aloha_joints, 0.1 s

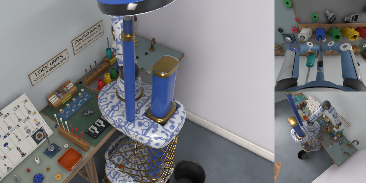R joints 35 31 -9 115 8 35 -109, 368 -283 158, 0 0 -100, 50 86 0, 4, tips 0 -10 131, 9 5 132, -8 5 132. Torso joints 584. Base. Camera -625 876 1376, 40 -56 -72, -81 -58 0
[0.616, 0.542, -0.153, 2.000, 0.140, 0.607, -1.907, 0.03, 0.000, -0.010, 0.131, 0.009, 0.005, 0.132, -0.008, 0.005, 0.132, 0.584, 0.000, 0.000, 0.000]

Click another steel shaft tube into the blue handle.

[0.620, 0.553, -0.149, 2.003, 0.142, 0.592, -1.910, 0.01, 0.000, 0.004, 0.121, -0.010, -0.006, 0.114, 0.011, -0.006, 0.114, 0.584, 0.000, 0.000, 0.000]
